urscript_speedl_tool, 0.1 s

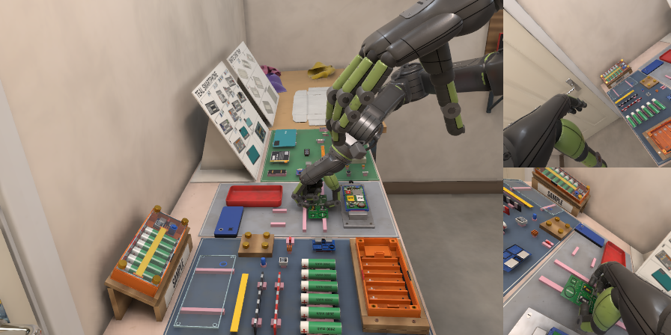R 120 521 866, 0 99 -11, -99 1 13, 20, tips 17 23 106, 17 72 108, 6 43 74, -10 40 66, -21 39 59. L 139 154 412, 0 100 0, 99 0 -12, 96, tips 15 12 123, 21 -106 124, 4 -106 125, -13 -107 122, -28 -104 102. Base. Camera 1368, -3 42 91, 100 7 0

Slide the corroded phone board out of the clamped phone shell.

speedl(in_tool([0.000, 0.000, 0.000, 0.00, 0.00, 0.00]), a=5) # right
rq_move(214) # right
set_thumb([0.011, 0.057, -0.002]) # right
set_index([0.010, -0.042, 0.004]) # right
set_middle([0.000, 0.000, 0.000]) # right
set_ring([0.000, 0.000, 0.000]) # right
set_little([0.000, 0.000, 0.000]) # right
speedl(in_tool([0.000, 0.000, 0.000, 0.00, 0.00, 0.00]), a=5) # left
rq_move(0) # left
set_thumb([0.000, 0.000, 0.000]) # left
set_index([0.000, 0.000, 0.000]) # left
set_middle([0.000, 0.000, 0.000]) # left
set_ring([0.000, 0.000, 0.000]) # left
set_little([0.000, 0.000, 0.000]) # left
set_base([0.000, 0.000, 0.00])
